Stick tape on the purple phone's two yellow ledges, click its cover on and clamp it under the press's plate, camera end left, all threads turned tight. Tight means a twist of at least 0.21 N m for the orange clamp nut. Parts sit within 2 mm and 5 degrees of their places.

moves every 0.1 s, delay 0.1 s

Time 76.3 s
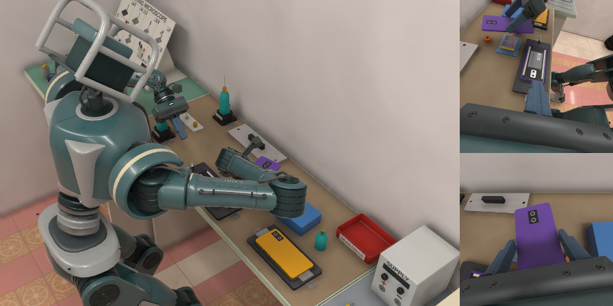C540 R520780565536571561586500449078e534715469 L465768594545562435418500443000e365733640

R471500503500473501500
R471501502500473501500
R471500502500473500500e500494494
R470500501499473500500e500497498
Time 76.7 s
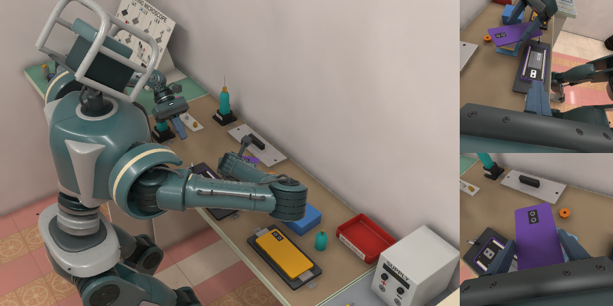C540 R507780566509571570599500487078e534712465 L465768594545562435418500443000e365733640

R470500501499473500500e500491505 Le501499500
R469501501500472500500e501477516
R470501500500473500500e500463526
R472500500500474500500e495452539
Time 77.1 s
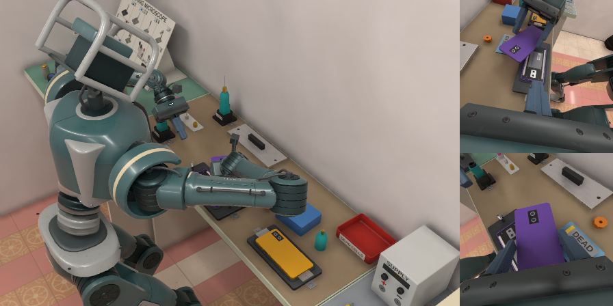C540 R495780566481571568596500527078e534703471 L465769594545562435418500443000e365732640

R477503499500478500500e490451546
R482506499500482500500
R487513498500487500500
R491519499500492500500
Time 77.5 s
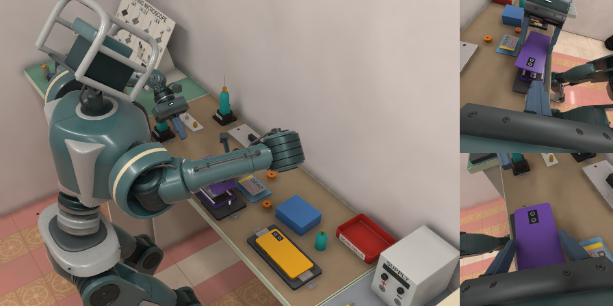C540 R485782566462571559584500554078e530689488 L465768594545562435418500443000e365732640

R495522499500496500500
R498520500
R500512500
R501504500
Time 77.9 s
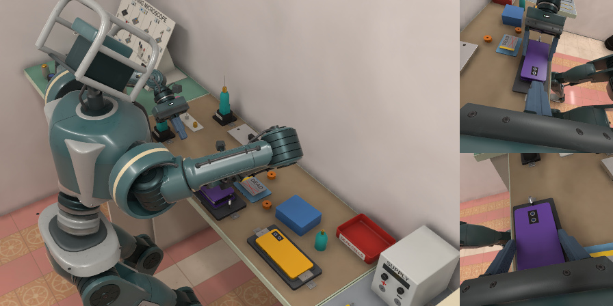C540 R484790566458571557581500559078e532696490 L465769594545562435418500443000e365732640

R501500500500500500500
hold
hold
hold
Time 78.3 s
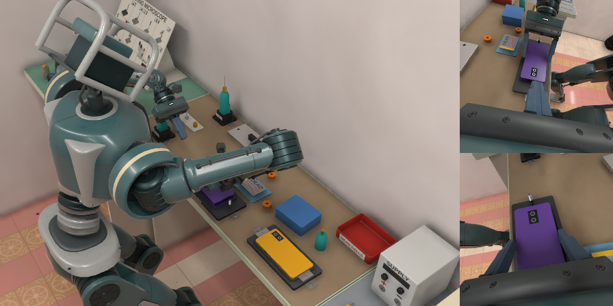C540 R484791566458571557581500559078e531696490 L465769594545562435418500443000e365732640

hold
hold
R500499501
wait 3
R501504498
R501507497
